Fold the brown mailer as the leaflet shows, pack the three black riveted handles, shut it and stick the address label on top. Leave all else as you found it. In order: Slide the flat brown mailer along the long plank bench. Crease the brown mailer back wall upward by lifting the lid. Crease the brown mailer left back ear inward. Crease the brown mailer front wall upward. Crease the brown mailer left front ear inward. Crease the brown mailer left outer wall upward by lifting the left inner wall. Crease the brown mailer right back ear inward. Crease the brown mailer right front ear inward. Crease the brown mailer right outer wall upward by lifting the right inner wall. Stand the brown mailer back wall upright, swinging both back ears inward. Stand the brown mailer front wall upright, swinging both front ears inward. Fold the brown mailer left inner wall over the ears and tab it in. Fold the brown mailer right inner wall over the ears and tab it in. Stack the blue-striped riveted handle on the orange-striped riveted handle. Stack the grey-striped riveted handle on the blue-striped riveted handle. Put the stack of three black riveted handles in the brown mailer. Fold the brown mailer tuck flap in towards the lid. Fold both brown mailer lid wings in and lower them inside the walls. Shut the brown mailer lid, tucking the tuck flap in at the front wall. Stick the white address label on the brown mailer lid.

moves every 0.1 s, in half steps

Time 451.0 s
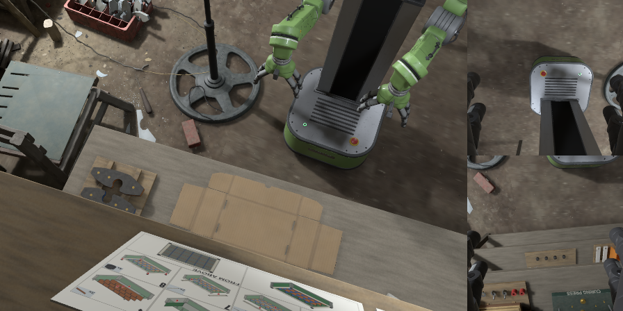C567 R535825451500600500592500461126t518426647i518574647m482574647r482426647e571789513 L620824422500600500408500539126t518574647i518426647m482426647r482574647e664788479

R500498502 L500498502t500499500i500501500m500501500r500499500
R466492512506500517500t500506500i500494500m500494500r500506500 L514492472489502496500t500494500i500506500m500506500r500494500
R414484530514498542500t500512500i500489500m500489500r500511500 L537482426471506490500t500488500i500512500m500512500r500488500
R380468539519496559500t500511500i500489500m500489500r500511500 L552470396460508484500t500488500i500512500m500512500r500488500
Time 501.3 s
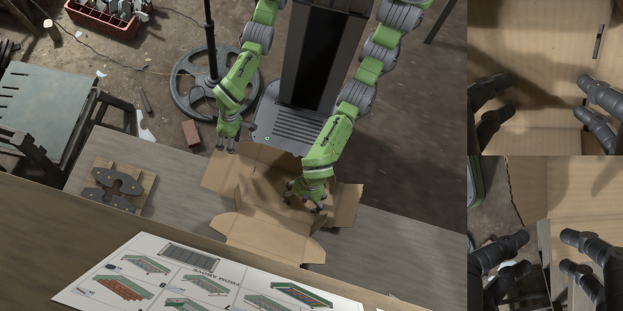C567 R494838402498599483466484407030t518477647i518523647m482523647r482477647e519803480 L552844352496599490594501466063t519540647i518461647m482460646r482540646e592801423

R539526476497500490500
R526506460494500489500
R504500449494500487500
R493492440494500487500 Lt500502500i500489501
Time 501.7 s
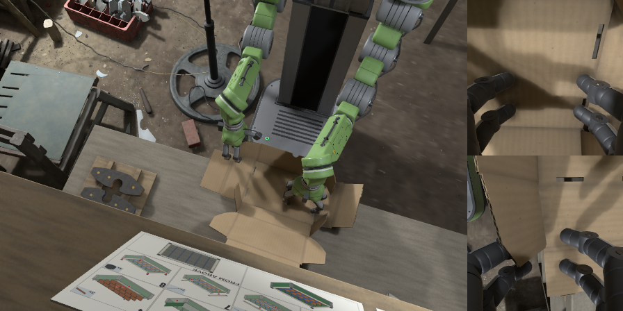C567 R499841394506598480465483408031t518477647i518523647m482523647r482477647e518803476 L552844352496599490594501466063t519539647i518460646m482460646r482540646e592801423

R495486438494500487500
R509480440492500487500 Li500488501
R526480445494500487500
R544482457494500489500t500502500
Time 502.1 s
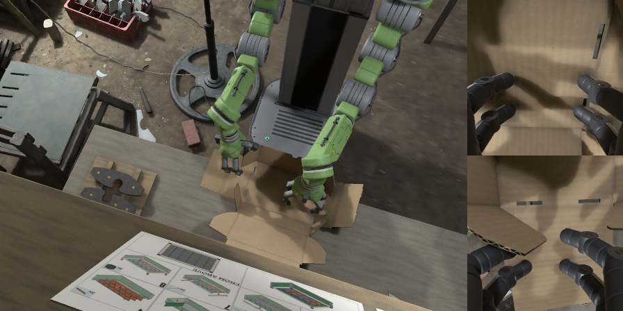C567 R501838382515596476464483408032t518476647i518523647m482523647r482477647e515800467 L552844352495599490594501465063t519540646i518461646m482460646r482540646e592801423

R556486469495500493500t501503499
R564496484497502496500 Lt499502501i500487502
R562504493
R542502494
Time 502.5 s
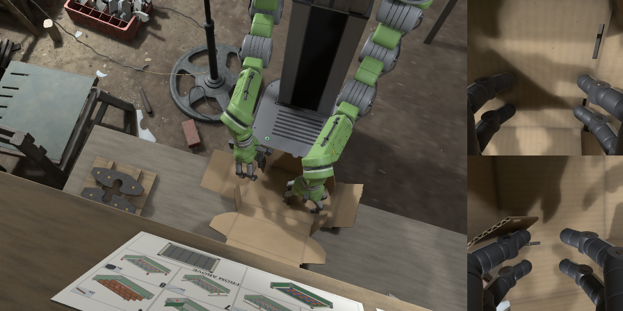C567 R513837378518595475462483409029t519479646i518523647m482523647r482477647e518799466 L552844352495599490594501466063t518540647i518461647m482460646r482540646e592801423

R514492488498500500500
R478472473493500497500t500499501 Li500487501
R454456462491502491500
R461466471
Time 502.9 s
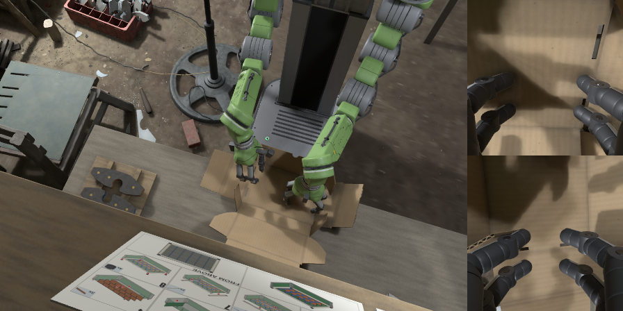C567 R511831373520594471461480410029t519478647i518523647m482523647r482477647e516796462 L552844352495599490594501466063t518539647i518460647m482460646r482540646e592801423

R482488489t499499500
hold
hold
R481472521496478515500t500497500i500502500m500502500r500498500 Lt500503500
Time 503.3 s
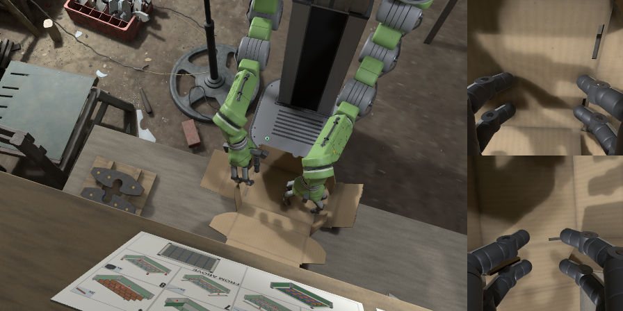C567 R509830371521593470461480410030t518477647i518523647m482523647r482477647e515795460 L552844352495599490594501466063t518539647i518460647m482460646r482540646e592801423

R462448540492456527500t500492500i500508500m500508500r500491500e496494517 Li500486500
R453456552489442534500t500487500i500513500m500513500r500486500
R456484555487438532500t500486500i500515500m500515500r500485500 Li500486501
R459502553488434530500
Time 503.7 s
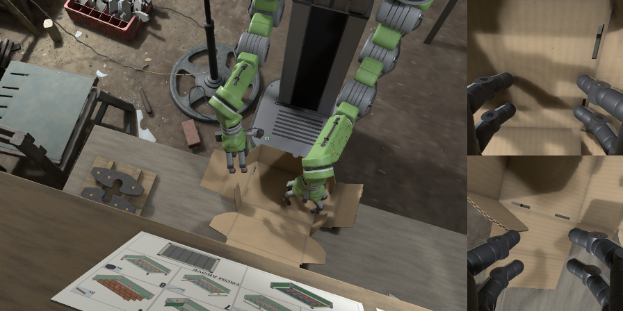C567 R500822381512594469501468405053t518465647i518534647m482534647r482465647e514797466 L552844352495599491594501466063t518539646i518460646m482460646r482540646e592801422

R463514550492432528500
R468528545497428523500
R470538543501428518500 Lt500504501
R471542539503428518500
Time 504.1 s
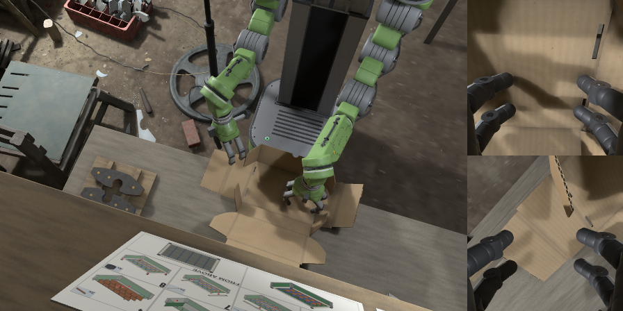C567 R493827391512595471552469421064t518460647i518540647m482540647r482460647e513802472 L552844352495599490594501466063t518540646i518460646m482460646r482540646e592801422

R473542538503428518500
R474542540503428518500
R475544538502432516500
R482552525501452508500
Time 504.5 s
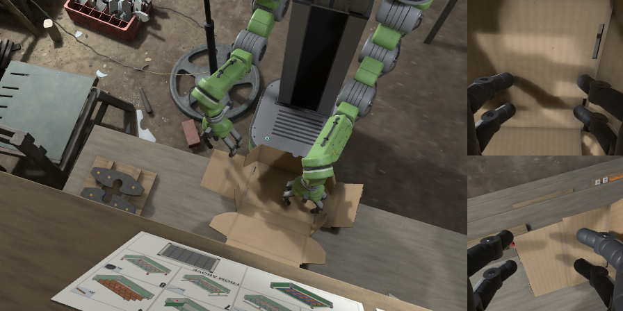C567 R488836399514597478588478457064t518460647i518540647m482540647r482460647e512807475 L552844352495599490594501465063t519540646i518460646m482460646r482540646e592801422

R489558510504476499500 Li500485501
R500552498503492495500 Lt499504501
R509542495501498494500
R519524491499500492500
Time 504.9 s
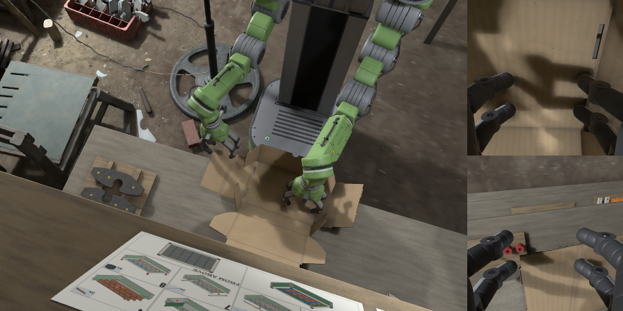C567 R488847400518597482591477467064t518460647i518540647m482540647r482460647e511812475 L552844352496599490594501466063t518540646i518460646m482460646r482540646e592801423

R525508490499500492500
R523488490497500494500 Lt500504501
R519472493495500497500
R515454492494502499500
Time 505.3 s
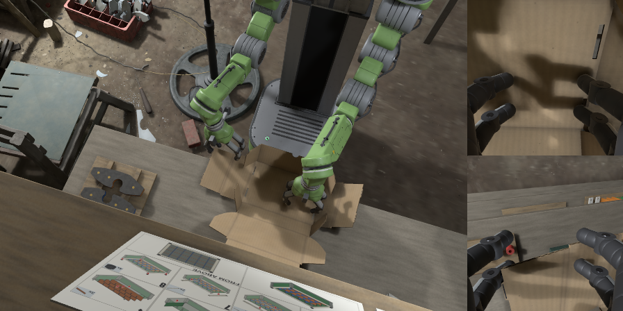C567 R492845398522595480590472467064t518460647i518540647m482540647r482459647e512811475 L552844352496599490594501466064t518540647i518460646m482460646r482540646e592801422

R513442492494502499500
R517432489491502495500r500503500
R522424483489502492500
R531420475484504490500
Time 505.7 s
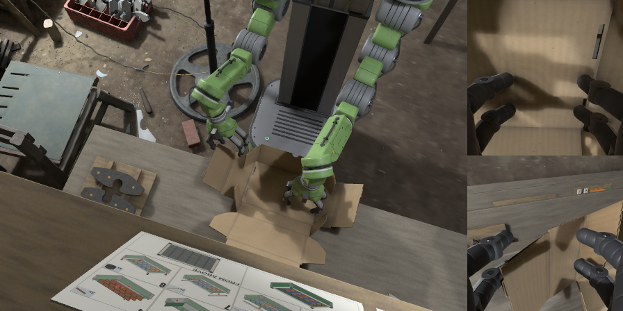C567 R495831396524593473589467467064t518460647i518540647m482540647r482459647e512805475 L552844352496599490594501466064t518540647i518460646m482460646r482540646e592801422

R541418465482504489500r500503499
R558424457482504487500e504486483 Le503512508
R571432451481504485500
R583450449484504486500
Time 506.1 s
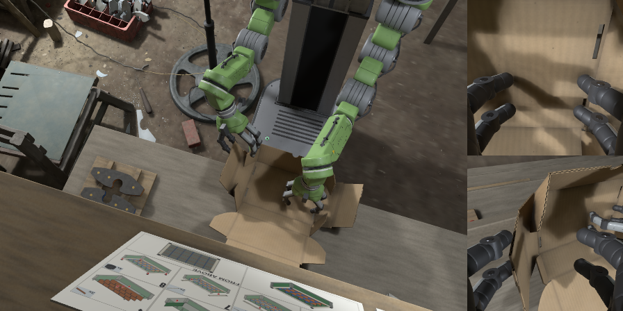C567 R507815387531586461584456469065t518459647i518540647m482540647r482460646e513802472 L552844352496599490594501466064t518540647i518460646m482460646r482540646e592801423

R590466452486504490500r500501500
R593486458491504493500r500499501
R584496465495502493500 Li500485502
R552496482495502497500
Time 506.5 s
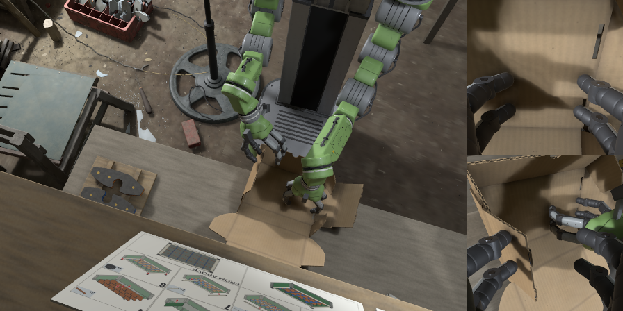C567 R525811378535582454581449470066t518458647i518540647m482540647r482460647e518803469 L552844352496599490594501465064t518540647i518460646m482460646r482540646e592801423

R516484502494502503500t501503500
R485454519496504513500 Li500485501
R470432527497504519500e500470498
R477446520498504514500e499476496
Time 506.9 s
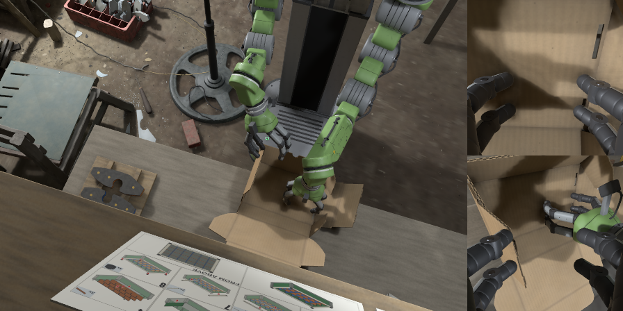C567 R524802381528583451584454470064t519460647i518540647m482540647r482460647e519800469 L552844352495599491594501465064t518540647i518460647m482460646r482540646e592801422

Re499490496 Lt500505500
Rt499500500
Rt499499500
R498500498 Li500485500
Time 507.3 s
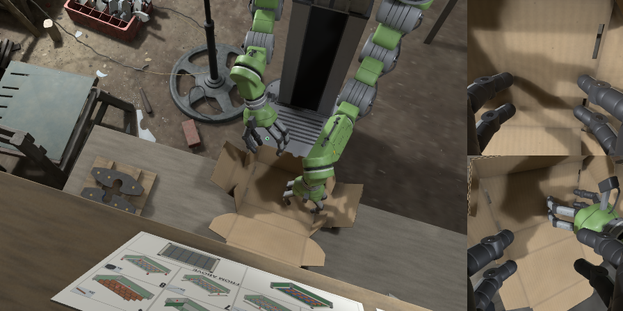C567 R523800382525583451585456469063t518461647i518540647m482540647r482460647e519799469 L552844352495599491594502465064t518540646i518460647m482460646r482540646e592801423

hold
hold
R483508478507498509500 L504498501
R458518450519498521500 L508460497
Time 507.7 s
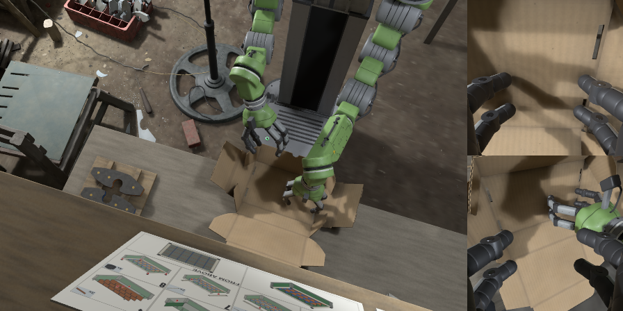C567 R522800380523585452586459469064t518460647i518540647m482540647r482460647e519798467 L552844353496600491594501465073t518543647i518453647m482460646r482540646e592800422

R443522430525498531500 L515422490496500501500t500500501i500494500
R441522428525496535500 L525400488492500501500t500497500i500509500
R443522434525496535500 L536398484488500502500t500496499i500513499
R446526437523498535500 L543400477484500504500t500497499
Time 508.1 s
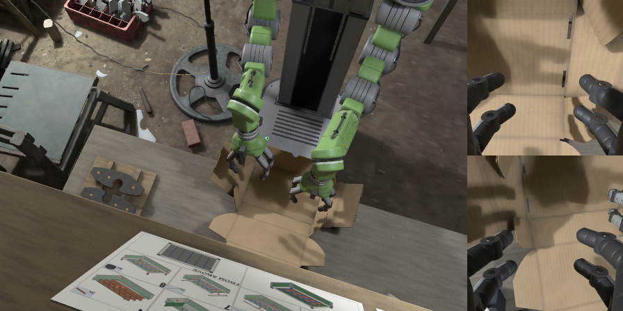C567 R509806365505595471593485466064t518460647i518540647m482540647r482460647e517787449 L556826349495599486594500465072t518541647i518454647m482460646r482540646e594792422

R460542451516498526500 L538430456486500504500i500506499
R478562473508500515500 L524470432490500501500i500503500
R491556491 L509494440
Re501526494 L502498471
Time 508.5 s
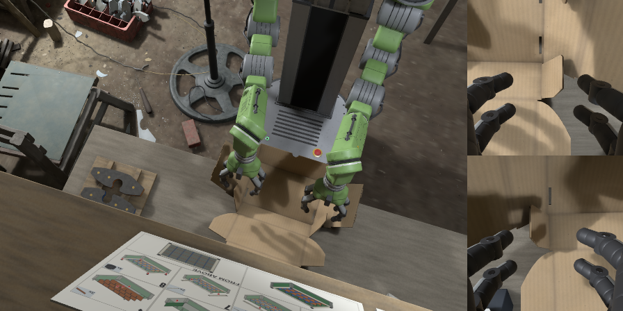C567 R503817358493598479594500466064t518460647i518540647m482540647r482460647e517789441 L562817337493598479594500465064t518540646i518460646m482460646r482540646e595788415

L500498498498500500500
L501498506
hold
hold
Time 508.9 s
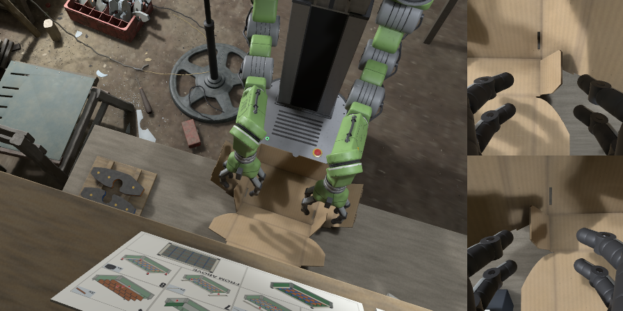C567 R503817359493597478594499466064t518460647i518540647m482540647r482460647e517790441 L562817337493597479594499465064t518540646i518460646m482460646r482540646e595788415

R500502500
L500502502
hold
hold
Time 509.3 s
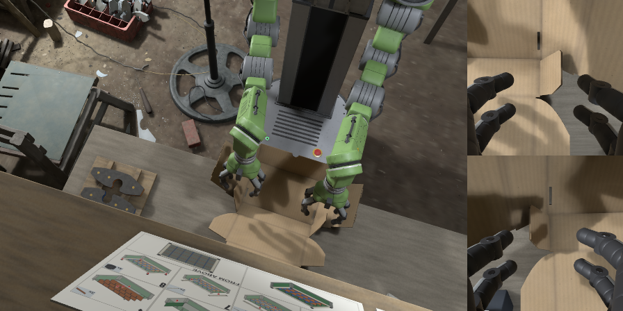C567 R503817358493597479594499466064t518460647i518540647m482540647r482460647e517790441 L562818337493597479594499465064t518540646i518460646m482460646r482540646e595788415

R499518506508500499500t500501500i500499500m500499500r500501500 L503518504506500497500t500499500i500501500m500501500r500499500
R497540507514500496500t500507500i500493500m500493500r500507500 L503538504514500496500t500495500i500505500m500505500r500495500
R499548504515500494500t500512500i500488500m500488500r500512500 L502546502516500496500
R500546502513500494500t500512500i500488500m500488500r500512500 L500542502514500496500t500495500i500505500m500505500r500495500
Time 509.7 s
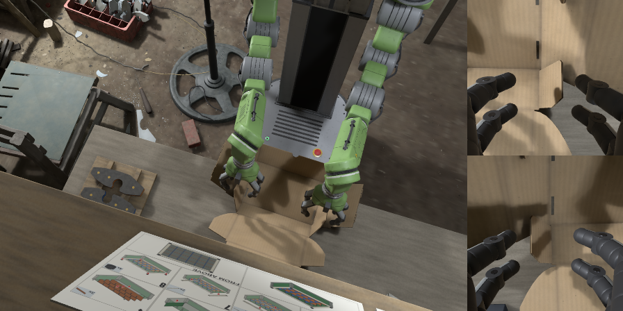C567 R502824359495599486594500466053t518466647i518535647m482535647r482465647e516790439 L562824337495599486594500465057t518537646i518463646m482463646r482537646e595788413

R503538504512500496500t500504499i500494499m500494499r500507499 L499538506512500496500t500495500i500505500m500505500r500495500
R507530509512500496500t500515496i500479494m500479494r500521494 L497530509510500497500t500495500i500505500m500505500r500495500
R516514512508500497500t500501500i500498500m500498500r500502500e499494492 L492522513508500497500t500495500i500505500m500505500e491506491
R518500511504500499500t500510498i500488497m500487497r500512497 L488510514506500497500t500495500i500505500m500505500r500496500
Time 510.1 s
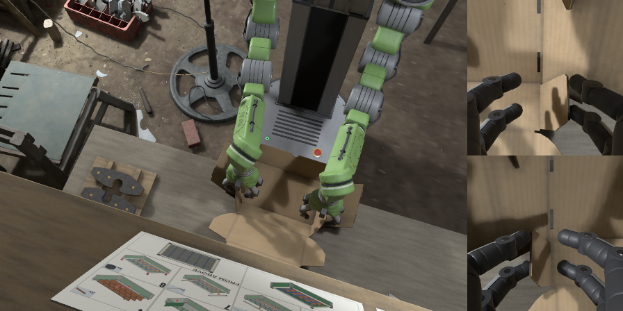C567 R504830360498600494594500466024t518479645i518519644m482519644r482481644e516790438 L561831338498600494594500465046t518531646i518469647m482468647r482532646e593788411

R513496508502500500500t500495502i500507503m500507503r500493503 L492504511t500496500i500505500m500505500r500496500
Rr500495501 Lt500496500i500505500m500505500r500496500
Ri500507502m500508502r500493502 Lt500496500i500505500m500505500r500496500
Lt500496500i500505500m500505500r500496500
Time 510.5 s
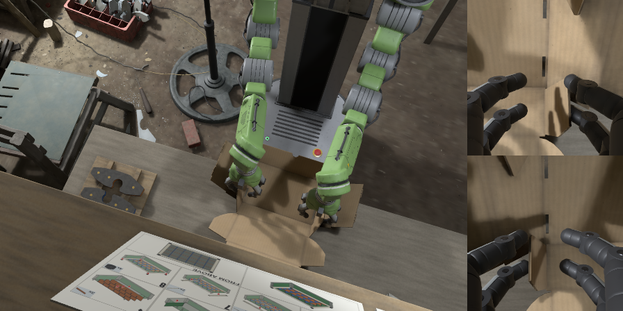C567 R506830361498600495594500466034t518475647i518525647m482524647r482476646e517789438 L560831340499600495594500465036t518526646i518474647m482474646r482528646e592788411

Lt500496500i500505500m500505500r500496500
Lt500496500i500505500m500505500r500496500
L501498504t500496500i500505500m500505500r500496500
R501498504 Lt500496500i500505500m500505500r500496500
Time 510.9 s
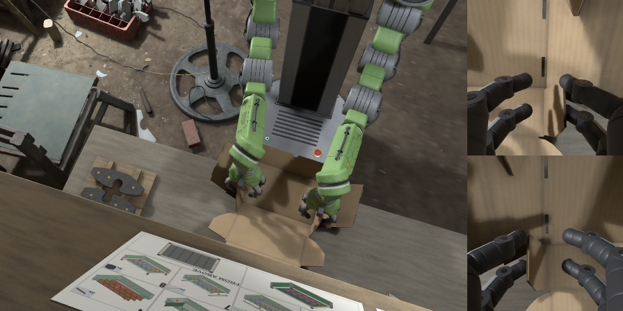C567 R506830361498600495594500466035t518474647i518526647m482526647r482474647e517789438 L560831340499600495594500465025t518521646i518480647m482479646r482524646e593788411

Lt500496500i500505500m500505500r500496500
Lt500496500i500505500m500505500r500496500
Lt500496500i500505500m500505500r500496500
Lt500496500i500505500m500505500r500496500
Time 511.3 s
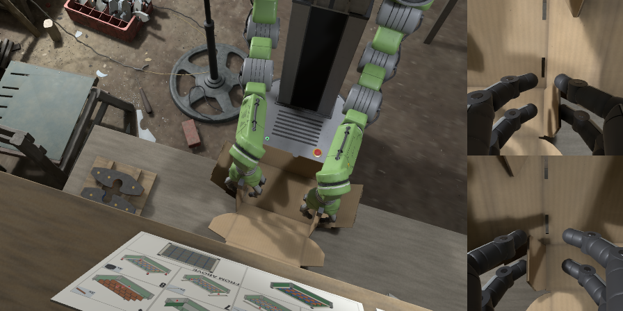C567 R506830361498600495594500466035t518474647i518526647m482526647r482474647e517789438 L560831340499600495594500465014t519516646i518485647m482485647r482520646e593788411

Rt500485500i500513500m500491501r500509501 Lt500496500i500505500m500505500r500496500
Rm500485496r500515496 Lt500496501i500505500m500505500r500496500
Ri500513500m500484496r500516496 Lt500497501i500505500m500505500r500496500
Ri500507500m500484494r500516494 Lt500496501i500505500m500505500r500496500
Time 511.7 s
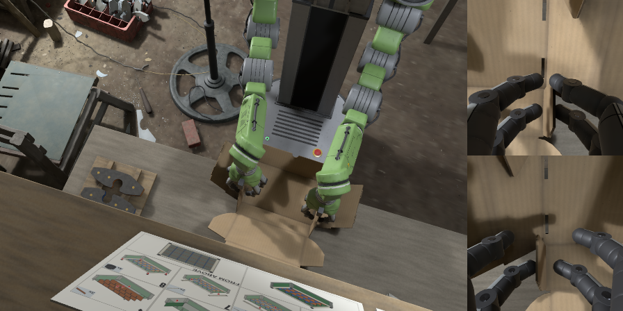C567 R506830361498600495594500466061t518461647i518537647m482514644r482486645e517789438 L560831340499600495594500465004t519511646i518491647m482491647r482516646e592788411

Ri500504500m500487496r500514496 Lt500495500i500505500m500505500r500495500
Rm500488496r500513496 Lt500495500m500504500r500495500
Rm500488495r500513494 Lt500496500r500495500
Rm500487494r500514493 Lt500499500r500499500
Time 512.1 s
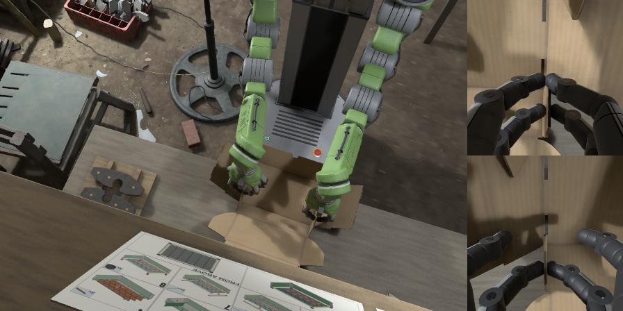C567 R506830361498600495594500466065t518460647i518541647m482507643r482493643e517789438 L560831340499600495594500465000t519506647i518493648m482494647r482511647e592788411

Lt500491495i500516492m500515493r500486494
Lt500480488i500531480m500530481r500471483
Lt499471480i500542467m500540468r500460471
Lt499473482i500539470m500538470r500463473
